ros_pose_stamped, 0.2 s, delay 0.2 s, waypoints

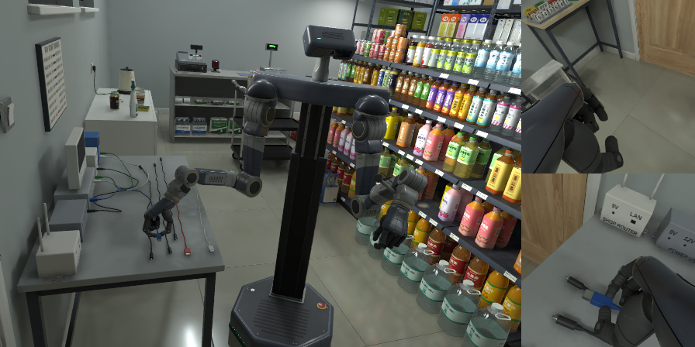R 484 -439 38, 30 20 -93, 57 -82 0, 3, tips 19 32 107, 19 57 110, 7 44 66, -10 40 59, -21 40 53. L 444 268 154, 1 -34 -94, -100 -1 -1, 12, tips 18 -28 107, 17 -67 108, 6 -43 74, -10 -40 66, -21 -39 60. Base. Camera 1506 79 752, -91 -17 -37, -22 97 10
right_pose: {position: {x: 0.4836, y: -0.4392, z: 0.0376}, orientation: {x: -0.938, y: -0.296, z: -0.174, w: 0.053}}
right_gripper: {position: 0.0033}
right_thumb: {thumb_x: 0.0189, thumb_y: 0.0321, thumb_z: 0.1073}
right_index: {index_x: 0.0189, index_y: 0.0569, index_z: 0.1097}
right_middle: {middle_x: 0.0067, middle_y: 0.0439, middle_z: 0.0658}
right_ring: {ring_x: -0.0097, ring_y: 0.0403, ring_z: 0.0588}
right_little: {little_x: -0.0213, little_y: 0.0403, little_z: 0.0534}
left_pose: {position: {x: 0.4438, y: 0.2678, z: 0.1537}, orientation: {x: 0.698, y: -0.695, z: 0.124, w: 0.120}}
left_gripper: {position: 0.0124}
left_thumb: {thumb_x: 0.0176, thumb_y: -0.0275, thumb_z: 0.1068}
left_index: {index_x: 0.0172, index_y: -0.0667, index_z: 0.1083}
left_middle: {middle_x: 0.0062, middle_y: -0.0431, middle_z: 0.0739}
left_ring: {ring_x: -0.0101, ring_y: -0.0402, ring_z: 0.0657}
left_little: {little_x: -0.0213, little_y: -0.0394, little_z: 0.0596}
base: {forward: 0.0000, left: 0.0000, turn_left: 0.000}

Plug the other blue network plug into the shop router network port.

right_pose: {position: {x: 0.4836, y: -0.4392, z: 0.0736}, orientation: {x: -0.936, y: -0.302, z: -0.172, w: 0.055}}
right_gripper: {position: 0.0000}
right_thumb: {thumb_x: 0.0187, thumb_y: 0.0441, thumb_z: 0.1004}
right_index: {index_x: 0.0212, index_y: 0.0420, index_z: 0.1008}
right_middle: {middle_x: 0.0067, middle_y: 0.0449, middle_z: 0.0619}
right_ring: {ring_x: -0.0097, ring_y: 0.0412, ring_z: 0.0574}
right_little: {little_x: -0.0213, little_y: 0.0413, little_z: 0.0514}
left_pose: {position: {x: 0.4439, y: 0.2682, z: 0.1532}, orientation: {x: 0.703, y: -0.690, z: 0.126, w: 0.119}}
left_gripper: {position: 0.0123}
left_index: {index_x: 0.0169, index_y: -0.0665, index_z: 0.1082}
left_middle: {middle_x: 0.0061, middle_y: -0.0432, middle_z: 0.0741}
left_ring: {ring_x: -0.0101, ring_y: -0.0401, ring_z: 0.0657}
left_little: {little_x: -0.0204, little_y: -0.0386, little_z: 0.0589}
base: {forward: -0.0003, left: 0.0001, turn_left: 0.001}
